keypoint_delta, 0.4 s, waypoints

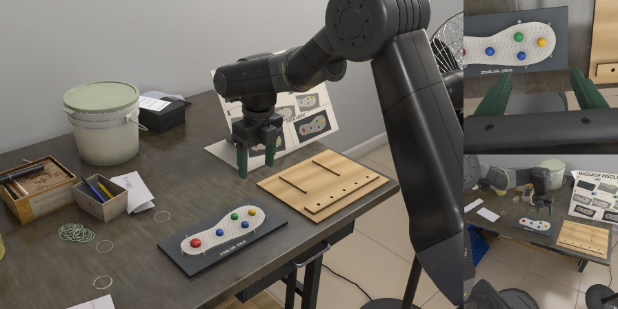R 58 564 905, 0 100 0, 77 0 63, 70. Base. Camera 1473, 0 51 86, 100 0 0

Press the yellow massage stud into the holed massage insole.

done
